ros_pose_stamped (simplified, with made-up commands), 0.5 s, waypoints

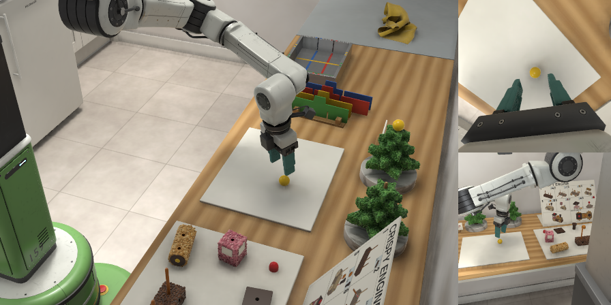R 685 216 84, 11 14 -98, 79 -61 0, 53. Base. Camera 972 -904 971, -29 75 -60, 93 36 0
pose: {position: {x: 0.6851, y: 0.2160, z: 0.0840}, orientation: {x: -0.894, y: -0.440, z: -0.079, w: 0.038}}
gripper: {position: 0.0534}
base: {forward: 0.0000, left: 0.0000, turn_left: 0.000}

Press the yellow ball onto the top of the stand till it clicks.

pose: {position: {x: 0.6913, y: 0.2216, z: 0.0347}, orientation: {x: -0.894, y: -0.440, z: -0.079, w: 0.039}}
base: {forward: 0.0003, left: -0.0002, turn_left: 0.000}
